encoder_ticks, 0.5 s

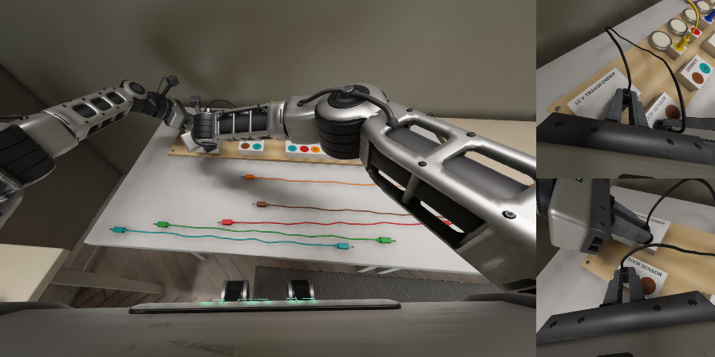R joints 80 -16 -111 53 52 -38 61, 552 213 58, 58 41 -70, 58 -81 0, 12. L joints 70 36 -81 47 123 -52 -69, 639 224 60, 37 -61 -71, -86 -51 -1, 12. Torso joints 384. Base. Head -1 55. Camera 107 -2 467, 58 -1 -82, -1 -100 0
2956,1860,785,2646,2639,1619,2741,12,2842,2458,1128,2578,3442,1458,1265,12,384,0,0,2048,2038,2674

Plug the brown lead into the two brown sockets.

2972,1864,774,2664,2643,1611,2762,22,2846,2461,1129,2582,3442,1446,1268,27,384,0,0,2048,2039,2674
